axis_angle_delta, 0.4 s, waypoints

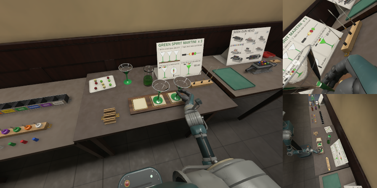R 516 -373 905, 93 34 -14, 33 -94 -10, 6, tips 15 34 125, 24 54 126, 7 56 125, -10 43 56, -22 42 51. Base. Head -13 49. Camera 127 -21 1414, 64 -14 -76, -22 -98 0

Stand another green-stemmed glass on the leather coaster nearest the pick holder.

position: 0.0 0.0 0.0; gripper: 2.2; thumb: 0.0 -0.8 0.0; index: 0.0 1.1 0.0; middle: 0.0 0.9 0.0; ring: 0.0 -0.2 0.4; little: 0.1 -0.2 0.2
base: 0.0 0.0 0.0
head: -0.1 -0.1
